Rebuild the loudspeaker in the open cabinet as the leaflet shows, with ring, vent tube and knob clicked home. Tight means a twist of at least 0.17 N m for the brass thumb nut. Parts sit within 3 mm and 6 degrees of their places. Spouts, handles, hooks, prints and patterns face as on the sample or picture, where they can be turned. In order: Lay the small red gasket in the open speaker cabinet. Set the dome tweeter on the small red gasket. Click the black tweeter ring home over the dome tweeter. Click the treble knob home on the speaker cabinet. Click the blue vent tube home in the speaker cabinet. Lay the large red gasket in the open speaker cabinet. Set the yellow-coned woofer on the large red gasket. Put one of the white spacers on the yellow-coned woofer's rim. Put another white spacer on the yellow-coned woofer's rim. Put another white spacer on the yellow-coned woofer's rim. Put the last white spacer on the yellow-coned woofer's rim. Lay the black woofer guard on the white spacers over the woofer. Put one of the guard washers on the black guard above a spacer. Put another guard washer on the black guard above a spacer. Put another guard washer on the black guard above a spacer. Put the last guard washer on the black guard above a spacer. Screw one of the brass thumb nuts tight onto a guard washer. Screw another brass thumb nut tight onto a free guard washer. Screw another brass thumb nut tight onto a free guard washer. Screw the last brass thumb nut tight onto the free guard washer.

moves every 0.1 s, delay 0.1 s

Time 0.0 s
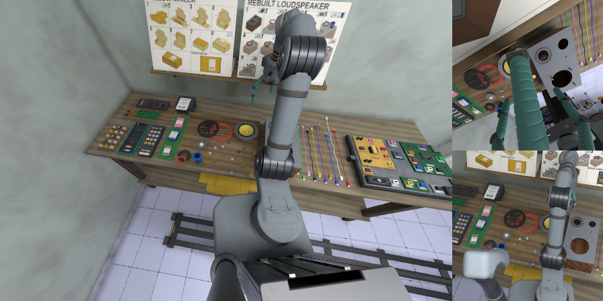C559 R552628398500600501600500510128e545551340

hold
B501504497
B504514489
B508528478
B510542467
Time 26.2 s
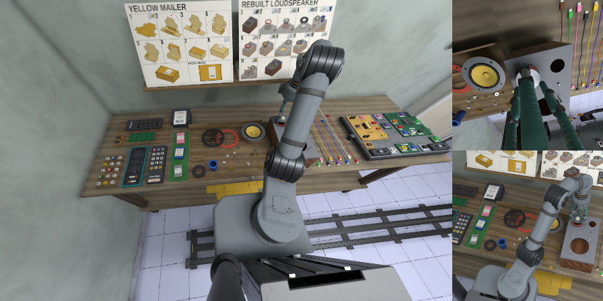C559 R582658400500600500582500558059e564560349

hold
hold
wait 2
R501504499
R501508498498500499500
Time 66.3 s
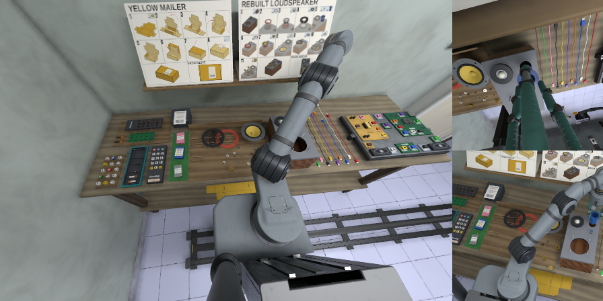C559 R604645403500600500581500558050e571575355

R500507500
hold
R500502500
hold
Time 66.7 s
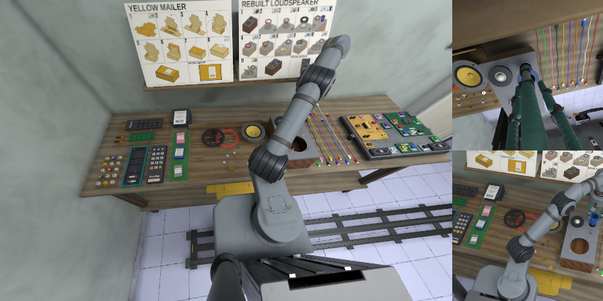C559 R604647403500600500581500558050e571576355

hold
hold
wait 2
R499503499501500500500
R499506499
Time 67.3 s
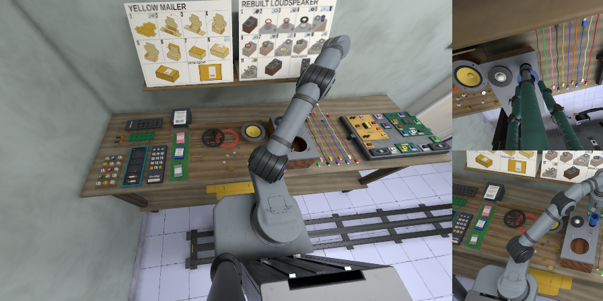C559 R604648403500600500581500558050e570576354

R499506499502500500500
R499506499
R500506499
R500505500
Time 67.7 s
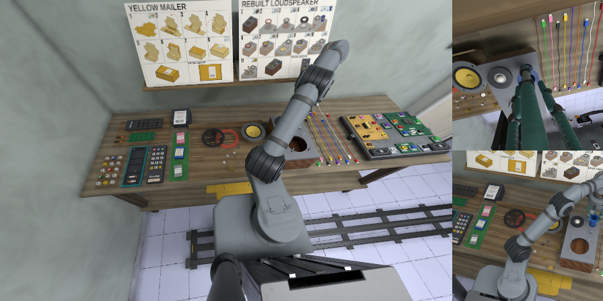C559 R603650403500600502581499558050e569576354

hold
hold
R500500500
hold
R500501500
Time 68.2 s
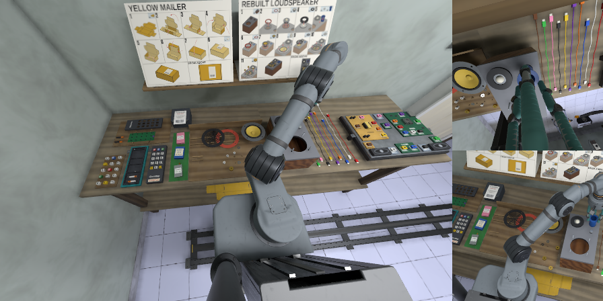C559 R603651403500600502581499558050e569576354

R500505500
R500510500
R500516500
R500521500
